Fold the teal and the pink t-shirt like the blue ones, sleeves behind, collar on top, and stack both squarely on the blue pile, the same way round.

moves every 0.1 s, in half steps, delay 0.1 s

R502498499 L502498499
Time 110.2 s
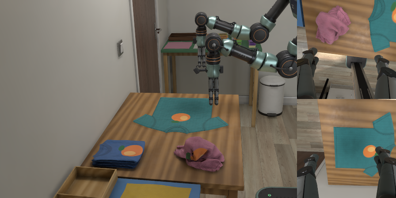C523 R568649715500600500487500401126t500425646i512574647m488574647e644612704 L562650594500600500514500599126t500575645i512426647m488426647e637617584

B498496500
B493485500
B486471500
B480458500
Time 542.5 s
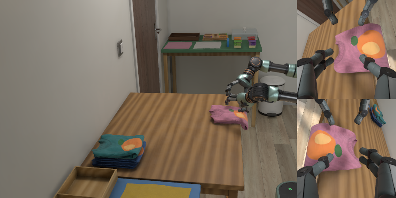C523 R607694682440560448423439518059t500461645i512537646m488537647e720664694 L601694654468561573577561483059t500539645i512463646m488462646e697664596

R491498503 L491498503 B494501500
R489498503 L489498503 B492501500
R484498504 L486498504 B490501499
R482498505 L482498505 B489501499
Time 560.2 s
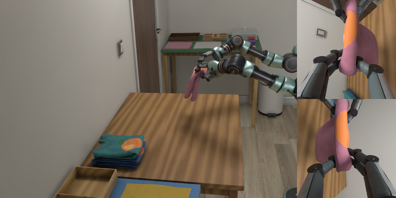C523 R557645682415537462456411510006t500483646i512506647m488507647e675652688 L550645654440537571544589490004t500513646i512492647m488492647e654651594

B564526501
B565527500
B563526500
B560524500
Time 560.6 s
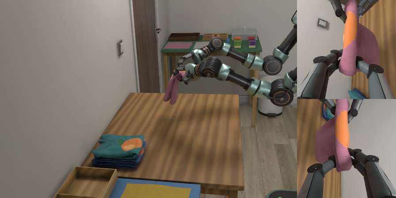C523 R527646677415538462456411510006t500483646i512506647m488507647e647652683 L521645649440537571544589490004t500513646i512492647m488492647e626651589

B556522501
B550520500
B544519500
B537515500
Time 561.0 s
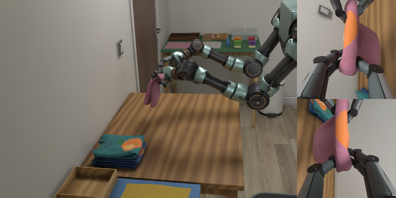C523 R503646673416538462456411510006t500483646i512506647m488507647e624652679 L497646645440537571544589490004t500513646i512492647m488492647e603652585

B529512500
B521508500
B512505500
B505504500
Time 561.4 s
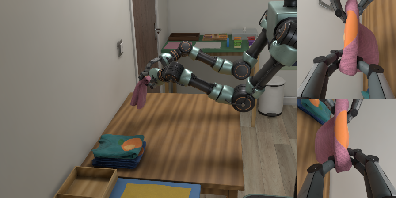C523 R491646670416538462456411510006t500483646i512506647m488507647e614652677 L485646643440537571544589490004t500513646i512492647m488492647e593652584

B500509500
B499520500
B499533500
B500545500
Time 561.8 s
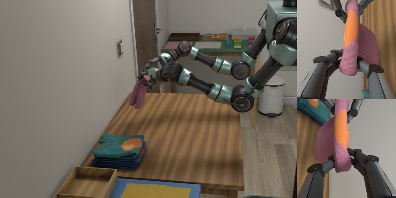C523 R491645668415537462456411511006t500483646i512506647m488507647e613652674 L485645641440538571544589490004t500513646i512492647m488492647e592652580

B501553500
B501561500
B500565500
B500568500
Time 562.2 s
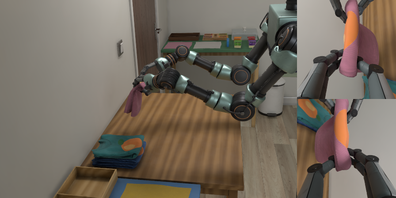C523 R484645643416538462456411510006t500483646i512506647m488507647e606652646 L478646615440537571544589490004t500513646i512492647m488492647e585651553

B500567500
B500566500
B500561500
B500553500
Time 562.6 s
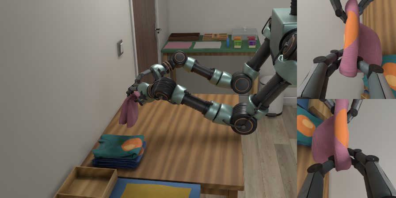C523 R479645616416538462456411510006t500483646i512506647m488507647e600652620 L472645588440537571544589491004t500513646i512492647m488492647e579652526

B500546500
B500534500
B500524500
L505496506498500499500 B500511500
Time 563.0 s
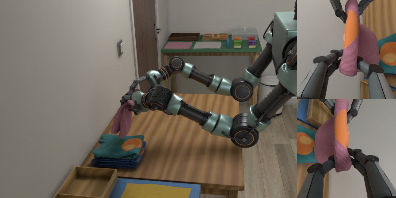C523 R474645598415538462456411510006t500483646i512506647m488507647e597652605 L468645570440537571544589491004t500513646i512492647m488492647e576651511

hold
hold
hold
hold
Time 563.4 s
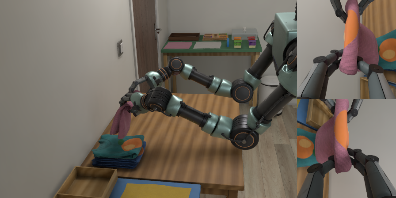C523 R474645598415538462456411510006t500483646i512506647m488507647e597652604 L468645570440538571545589490004t500513646i512492647m488492647e576651511

hold
hold
hold
L504498501
